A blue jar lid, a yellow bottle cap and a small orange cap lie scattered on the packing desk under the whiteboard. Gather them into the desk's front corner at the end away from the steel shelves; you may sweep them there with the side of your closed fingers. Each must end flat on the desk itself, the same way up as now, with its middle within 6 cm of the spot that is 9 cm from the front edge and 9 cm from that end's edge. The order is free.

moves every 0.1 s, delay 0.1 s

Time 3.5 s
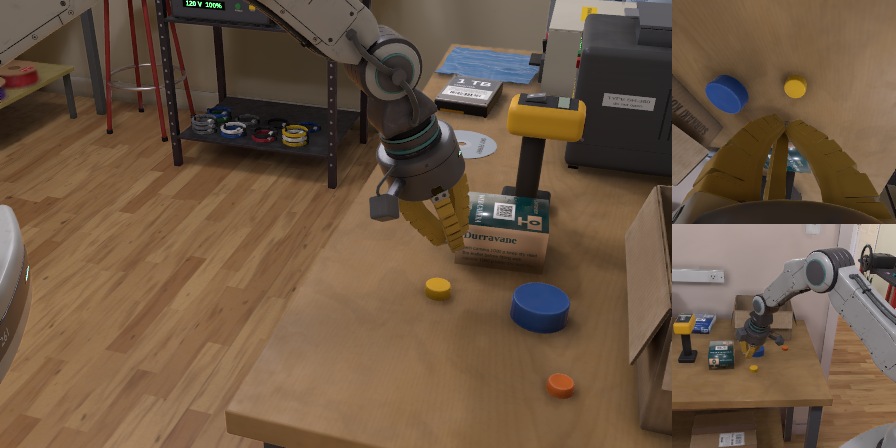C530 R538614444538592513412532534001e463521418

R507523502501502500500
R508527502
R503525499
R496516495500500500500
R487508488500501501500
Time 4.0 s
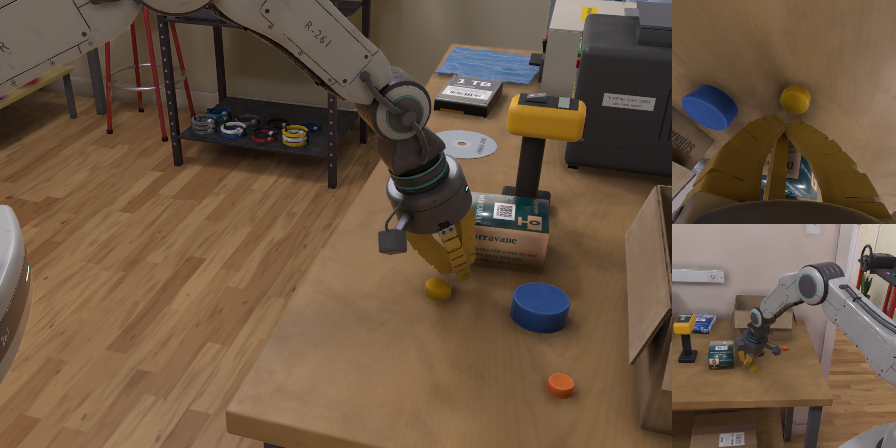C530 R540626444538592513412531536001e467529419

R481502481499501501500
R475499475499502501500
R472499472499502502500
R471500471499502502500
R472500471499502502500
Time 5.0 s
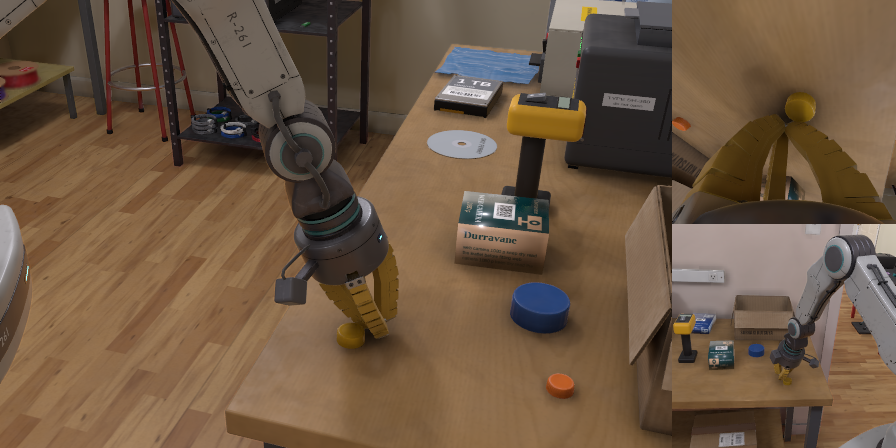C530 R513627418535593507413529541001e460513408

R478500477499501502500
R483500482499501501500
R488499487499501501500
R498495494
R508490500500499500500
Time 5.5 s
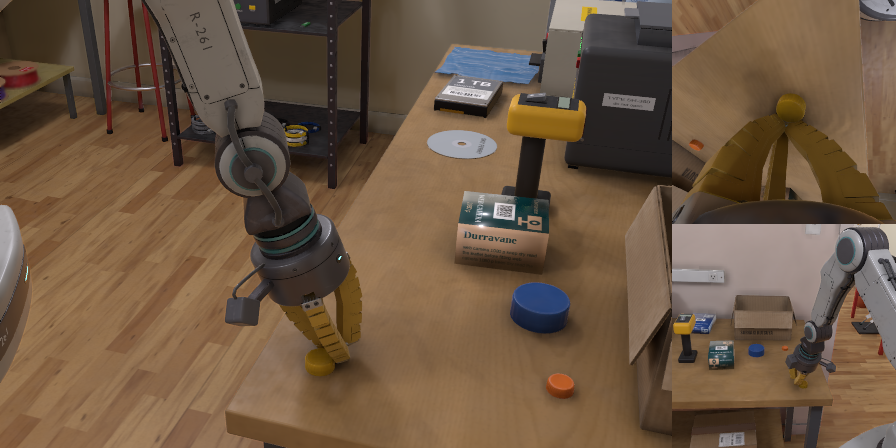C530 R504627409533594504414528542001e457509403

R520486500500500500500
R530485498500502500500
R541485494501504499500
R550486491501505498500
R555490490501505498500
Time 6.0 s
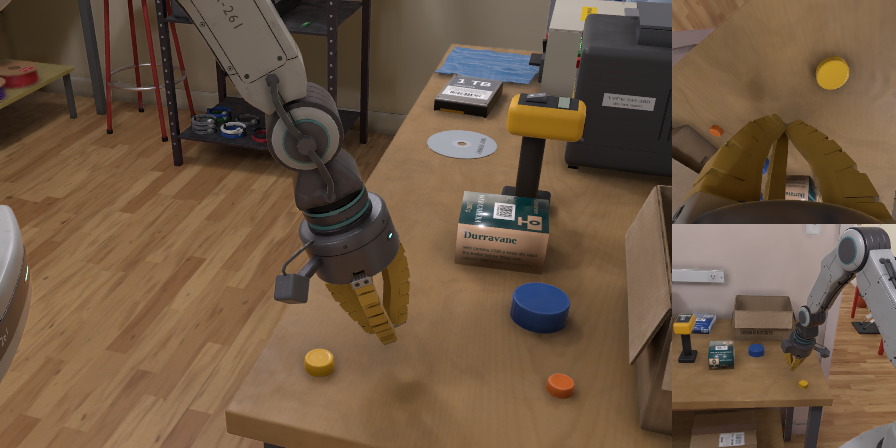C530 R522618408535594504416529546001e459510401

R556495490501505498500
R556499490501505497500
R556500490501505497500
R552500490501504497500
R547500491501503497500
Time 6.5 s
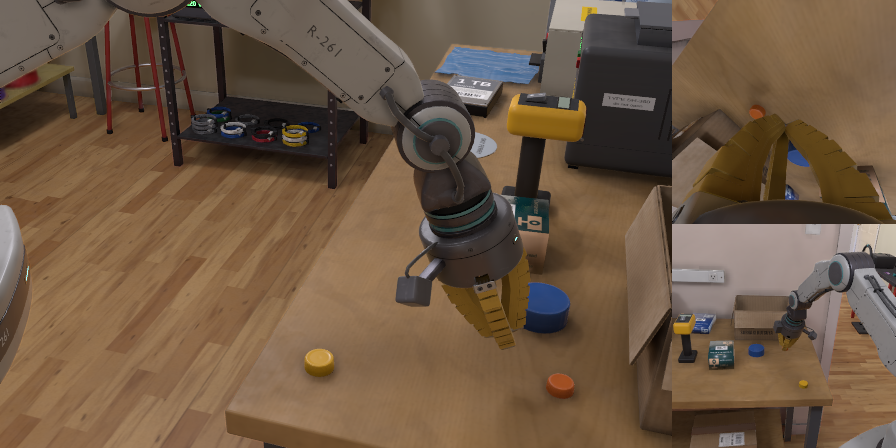C530 R551618403537593502421530553001e471528398

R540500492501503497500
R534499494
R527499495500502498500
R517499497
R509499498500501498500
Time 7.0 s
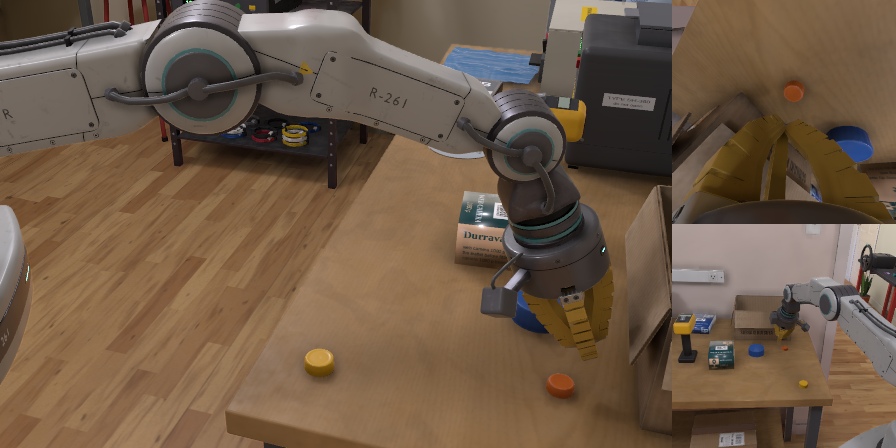C530 R566618400539592501424531557001e477546397

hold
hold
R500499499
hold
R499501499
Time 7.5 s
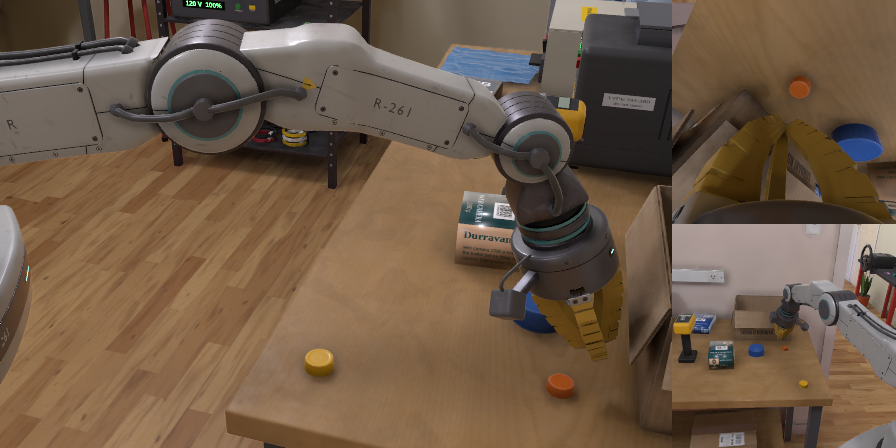C530 R568618400540592501424532557001e478550397

R499507500
R500514500
R499520500500499500500
R497520499
R491513497500501500500
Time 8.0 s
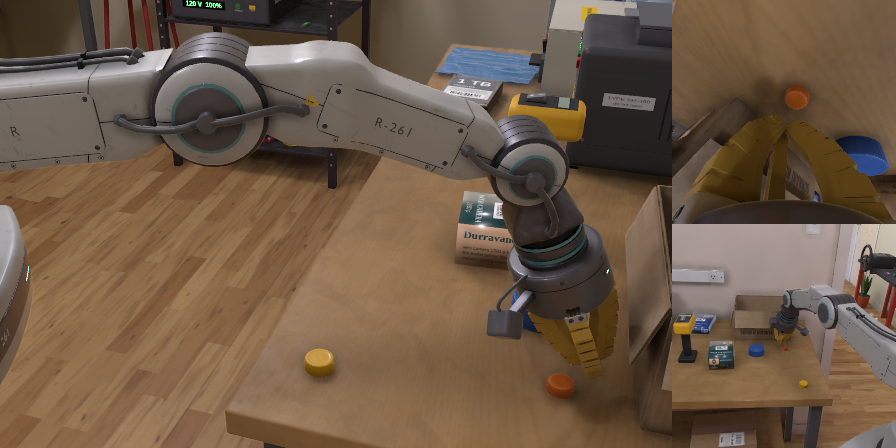C530 R567625400540592501424533556001e478553397

R484505495501503500500
R474500493502506500500
R466500492503509501500
R460500493504509502500
R458500494503508502500
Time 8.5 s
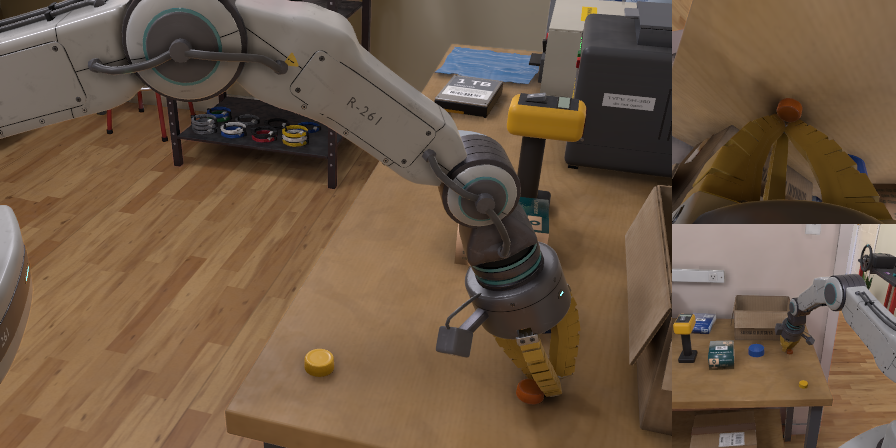C530 R553627397540592501431529566001e473535395

R457500496503507502500
R457501497503507503500
R457501499503506503500
R457501500502506503500
R457501501502505502500
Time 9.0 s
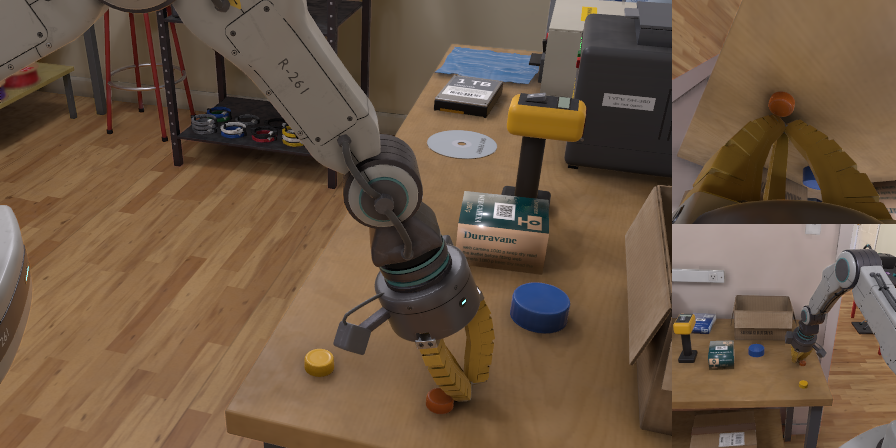C530 R531627396537593500439524575001e466519395

R459501502502504502500
R464501503502503502500
R469501503501503502500
R476501502501502502500
R484499502
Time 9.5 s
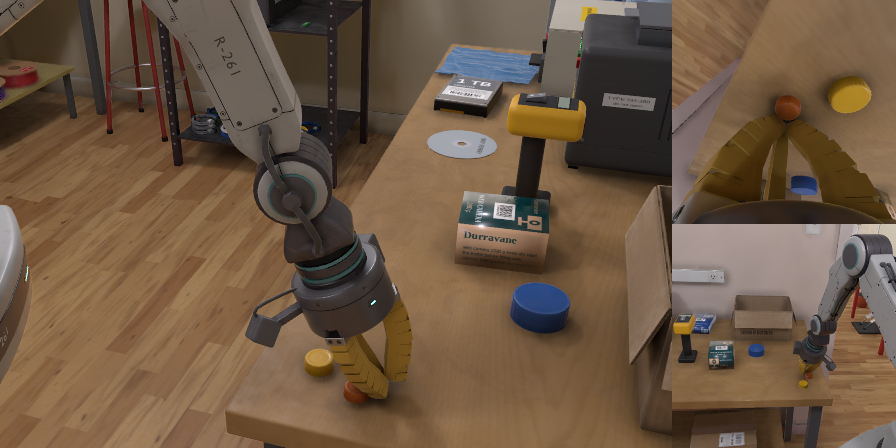C530 R514628397535594501443521579001e461513395

R496494502
R508489503500499500500
R519484509499496499500
R528482516498491497500
R536482523497488496500
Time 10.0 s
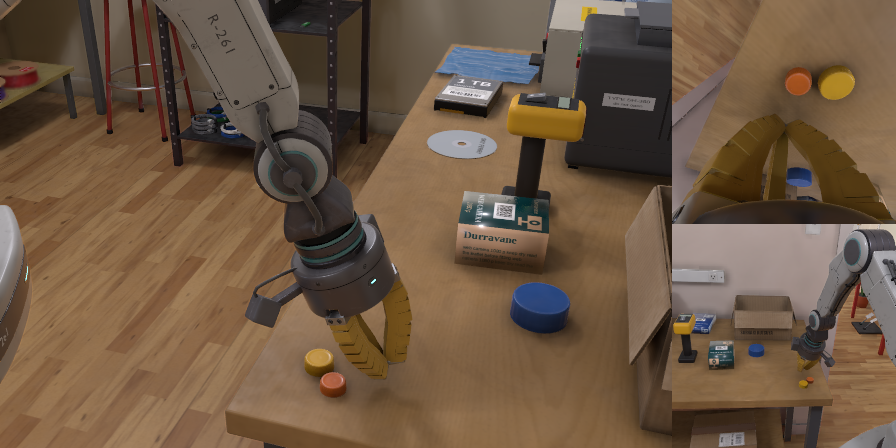C530 R519621401536593502438522576001e459510398

R541485528497486495500
R544490531497485494500
R545494532496485493500
R545498532496485493500
R545500532496486493500
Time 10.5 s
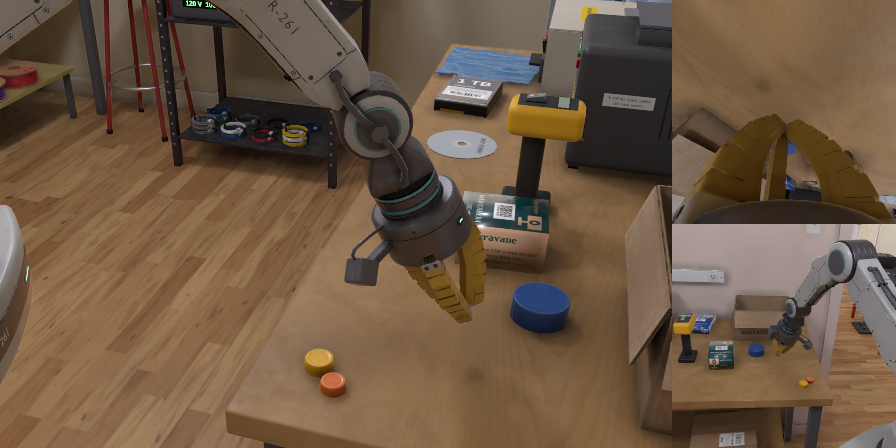C530 R539616415544590506425532557001e463516403

R545500533497487493500
R544500532497488493500
R541500529497488494500
R538500526497489494500
R532500522497491494500
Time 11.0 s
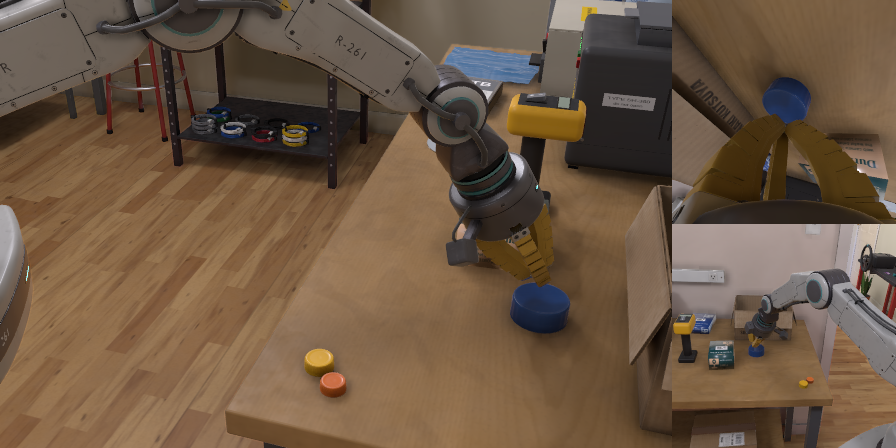C530 R562617432551586511418544536001e471534411

R525500517498494495500
R515499511499496497500
R507499506
R503498502
hold
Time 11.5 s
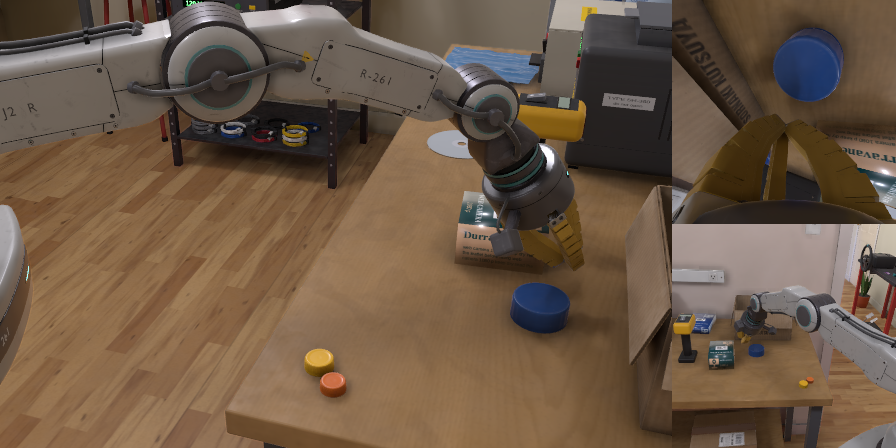C530 R571617439554583513417549528001e475552415

hold
R500499499500500499500
hold
hold
R500506499
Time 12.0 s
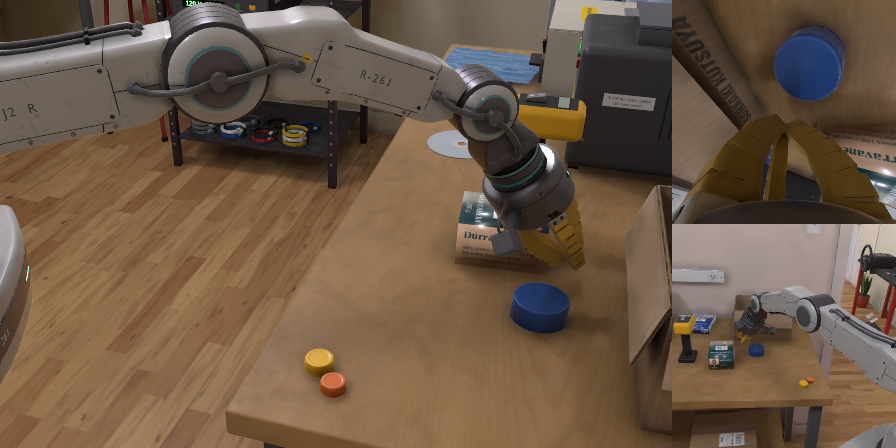C530 R571617439554583514418550528001e475551415

R500513499
R499519498
R498519497
R493514493500501501500
R489506489501503501500
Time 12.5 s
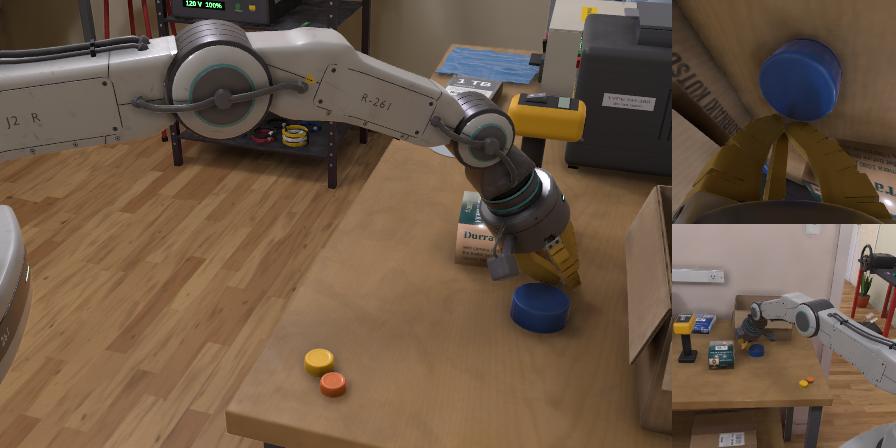C530 R571625438554583513418549528001e476555415

R481501484502505503500
R472502480502507505500
R468500478503508506500
R466500477502509506500
R465500477502508506500
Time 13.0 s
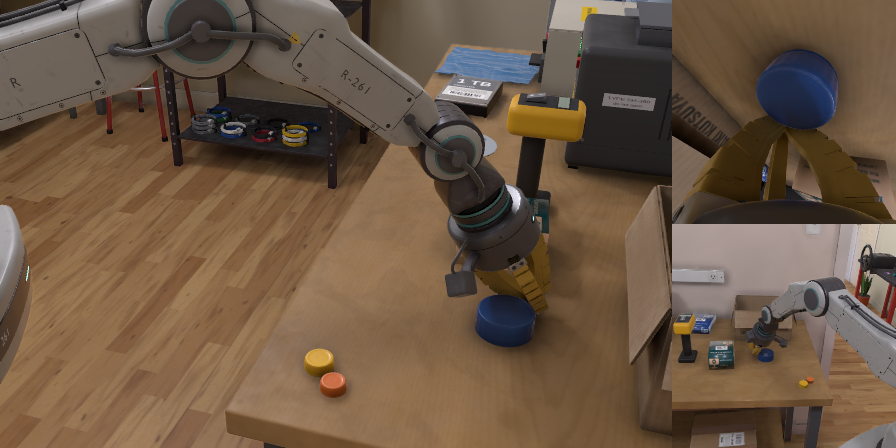C530 R557626428549586510418542540001e472536410

R464501478502507506500
R464501479501507506500
R464501481501507506500
R463501482501506506500
R464501482501506506500
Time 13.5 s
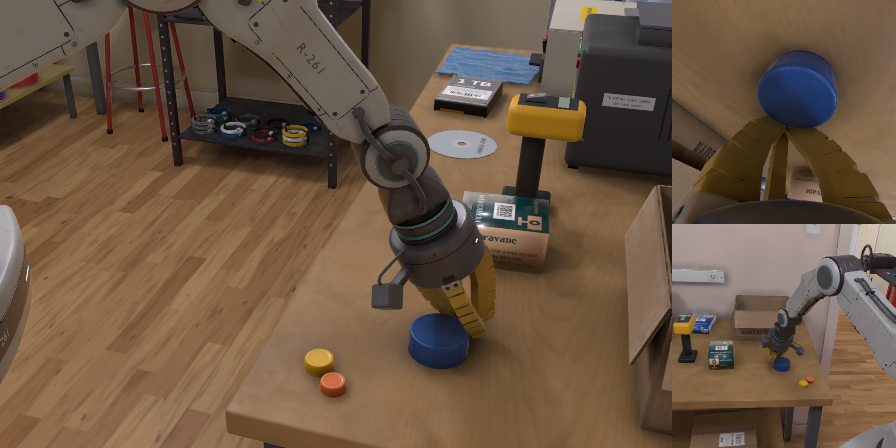C530 R538626418542591507421533551001e467523406

R467501484501505505500
R472501487501504504500
R479501490500503503500
R485501492500502503500
R492501496
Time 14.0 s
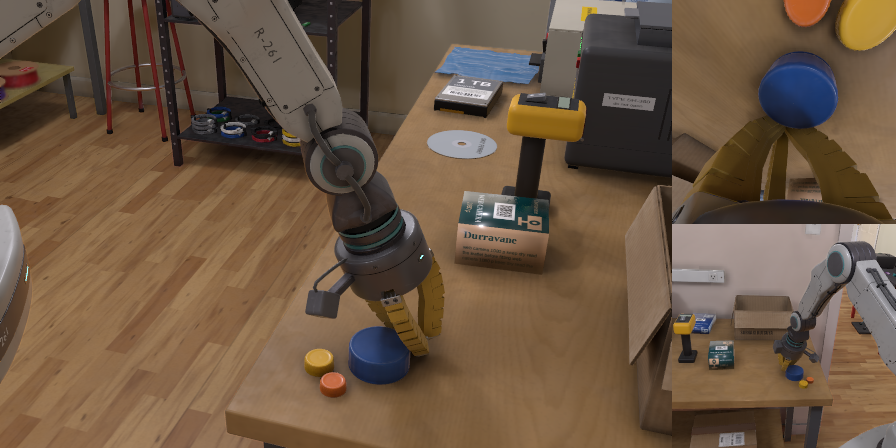C530 R525626412536593505423527557001e464517403

R497501498
hold
hold
R502493500
R503485501500500500540
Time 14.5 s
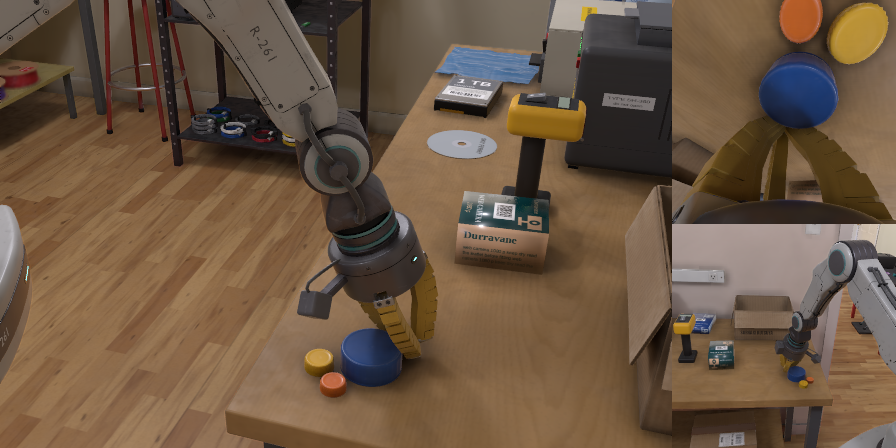C530 R524627411535594504422526557001e463516403

R501471501500500500540
R494461500500500500540
R481458498500500501540
R469462496500500501540
R460465494500500502540
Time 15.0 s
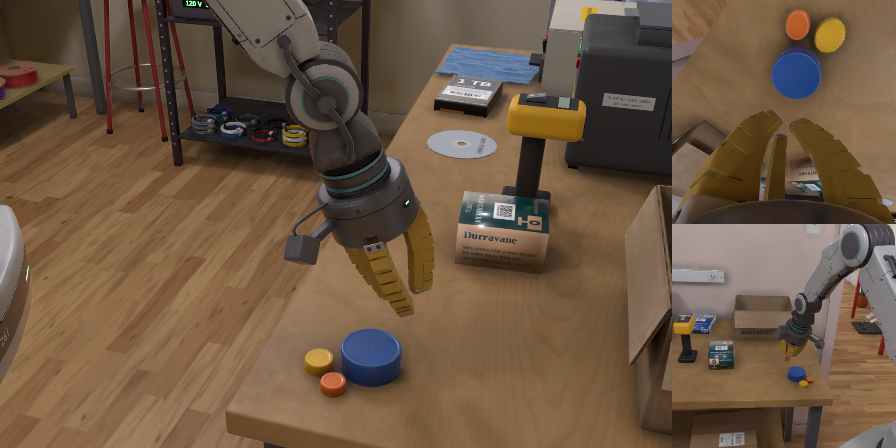C530 R517607411535594505422526557023e451502402

R458467493500500502540
R464473494500501502540
R473480495500501501540
R484488497500500501540
R493495498500500501538
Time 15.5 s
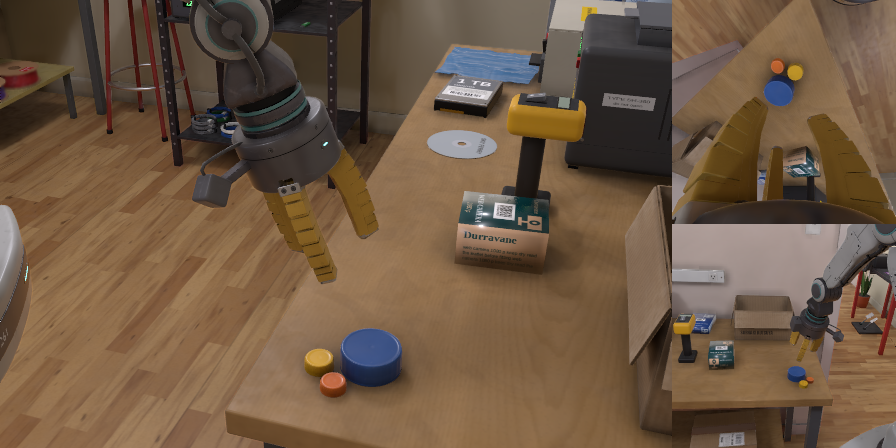C530 R500595408533594504422525558066e434490399

R498499499
hold
hold
hold
hold
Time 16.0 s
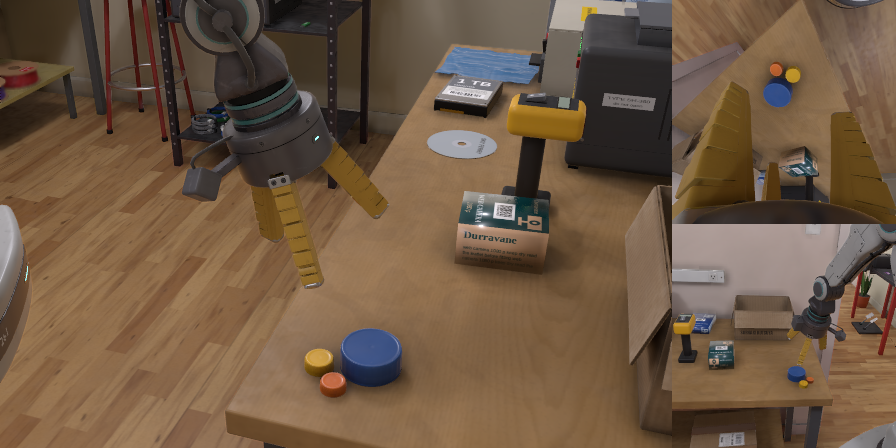C530 R500594408533594504422524558096e434489399

hold
hold
R501500499
hold
hold
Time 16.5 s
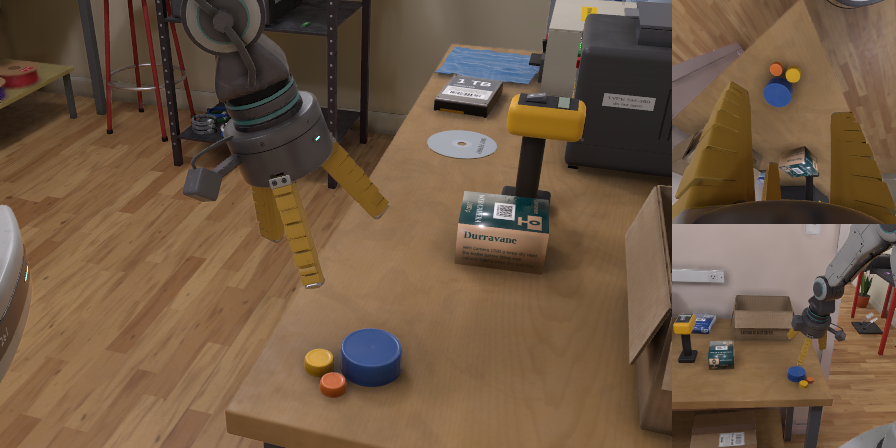C530 R500594408533594504422524558096e434490399

hold
hold
hold
hold
hold
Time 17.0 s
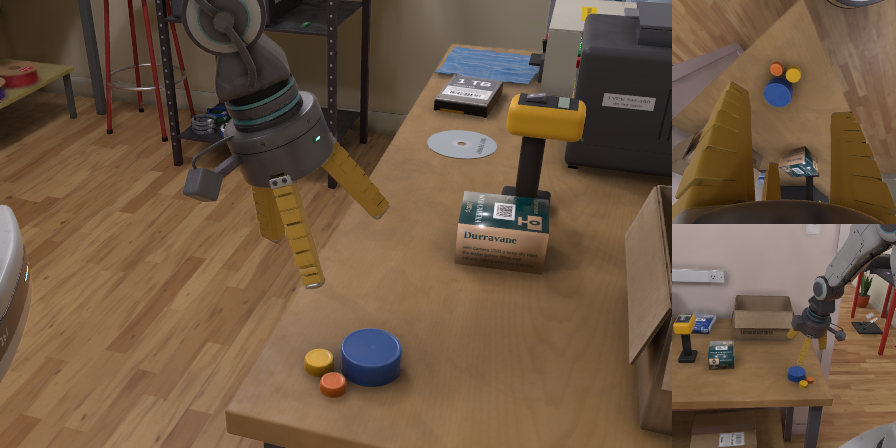C530 R500594408533594504422524558096e434490399

hold
hold
hold
hold
hold
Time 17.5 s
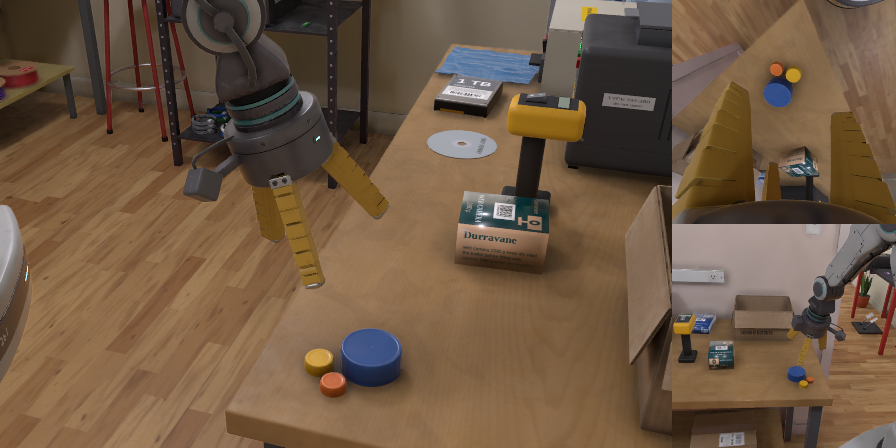C530 R500594408533594504422524558096e434490399

hold
hold
hold
hold
hold
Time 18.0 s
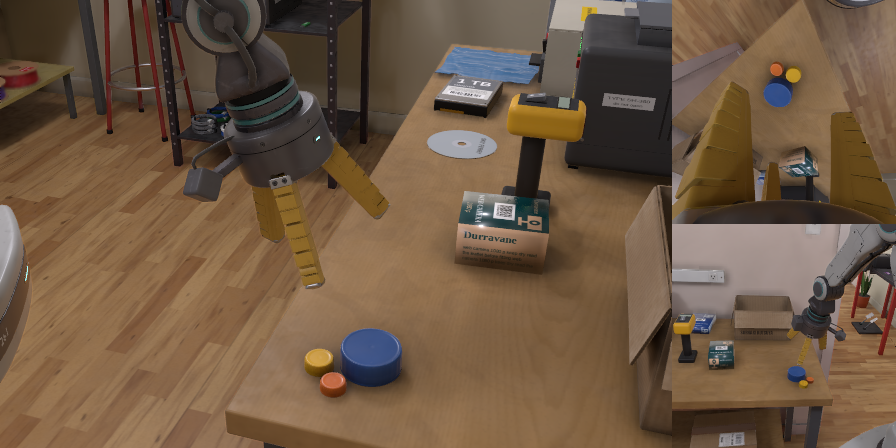C530 R500594408533594504422524558096e434490399

done
